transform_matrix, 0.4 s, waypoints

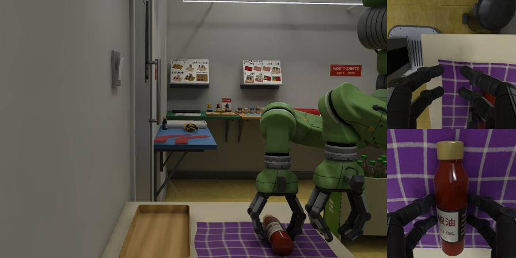R 394 -9 24, 0 10 -100, -100 -1 0, 45, tips 18 -31 147, 18 31 147, -18 31 146, -18 -31 146. L 299 102 69, 0 0 -100, 100 1 0, 23, tips 18 20 145, 18 -19 145, -18 -19 145, -18 19 145. Base. Camera 592 873 372, -1 -99 -12, -100 1 1
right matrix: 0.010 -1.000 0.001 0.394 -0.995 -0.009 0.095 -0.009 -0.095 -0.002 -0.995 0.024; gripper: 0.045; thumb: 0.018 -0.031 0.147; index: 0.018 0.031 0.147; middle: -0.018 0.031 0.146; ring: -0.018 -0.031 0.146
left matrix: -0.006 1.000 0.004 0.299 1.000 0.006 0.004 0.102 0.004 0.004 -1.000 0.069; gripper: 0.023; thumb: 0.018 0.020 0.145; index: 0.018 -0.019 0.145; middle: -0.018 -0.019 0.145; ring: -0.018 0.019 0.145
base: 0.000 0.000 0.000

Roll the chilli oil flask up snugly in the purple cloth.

right matrix: 0.010 -1.000 0.000 0.395 -0.995 -0.009 0.095 -0.009 -0.095 -0.001 -0.996 0.029; gripper: 0.050; thumb: 0.018 -0.034 0.147; index: 0.018 0.033 0.147; middle: -0.018 0.034 0.146; ring: -0.018 -0.033 0.146
left matrix: -0.006 1.000 0.004 0.299 1.000 0.006 0.004 0.100 0.004 0.004 -1.000 0.069; gripper: 0.029; thumb: 0.018 0.023 0.147; index: 0.018 -0.023 0.147; middle: -0.018 -0.023 0.147; ring: -0.018 0.023 0.147
